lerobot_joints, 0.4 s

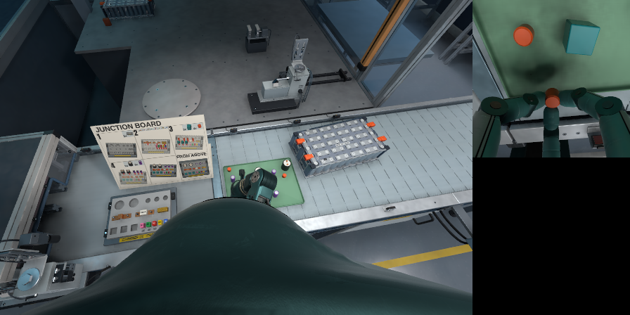R joints 24 -4 106 35 -103 110, 315 -52 41, -22 -1 -98, -51 -85 13, 10, tips 0 -15 151, 15 9 151, -6 4 148. Torso joints 816. Base. Camera 96 -5 843, 50 -4 -87, -8 -100 0
{"j1.pos": 23.5, "j2.pos": -4.3, "j3.pos": 105.8, "j4.pos": 34.8, "j5.pos": -103.3, "j6.pos": 109.5, "grip.pos": 7, "thumb_x.pos": 0.0, "thumb_y.pos": -15.0, "thumb_z.pos": 151.5, "index_x.pos": 15.3, "index_y.pos": 8.8, "index_z.pos": 151.1, "middle_x.pos": -6.4, "middle_y.pos": 3.7, "middle_z.pos": 147.9, "t1.pos": 815.7, "forward.pos": 0.0, "left.pos": 0.0, "turn_left.pos": 0.0}

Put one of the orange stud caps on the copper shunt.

{"j1.pos": 22.5, "j2.pos": -6.8, "j3.pos": 108.7, "j4.pos": 30.3, "j5.pos": -88.7, "j6.pos": 132.6, "grip.pos": 0, "thumb_x.pos": 0.0, "thumb_y.pos": -3.0, "thumb_z.pos": 145.5, "index_x.pos": -0.7, "index_y.pos": -1.2, "index_z.pos": 142.1, "middle_x.pos": 0.7, "middle_y.pos": -0.4, "middle_z.pos": 143.0, "t1.pos": 815.7, "forward.pos": 0.0, "left.pos": 0.0, "turn_left.pos": 0.0}
